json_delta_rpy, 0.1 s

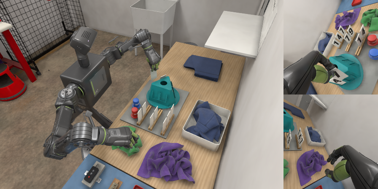R 506 -376 321, 20 16 -97, 74 62 26, 21, tips 15 29 124, 23 65 125, 6 65 125, -10 40 66, -22 40 59. L 394 205 270, 0 20 -98, -84 53 11, 0, tips 15 -40 124, 24 -52 126, 6 -52 124, -10 -43 56, -22 -42 51. Base. Camera 749 -729 1020, -31 64 -70, 92 40 -4

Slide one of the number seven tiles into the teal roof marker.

{"right": {"position": {"x": 0.1, "y": -0.5, "z": -0.2}, "grip": 0.22}, "left": {"position": {"x": 2.7, "y": -0.8, "z": -5.2}, "rotation": {"roll": 0.3, "pitch": 0.0, "yaw": -0.5}}}
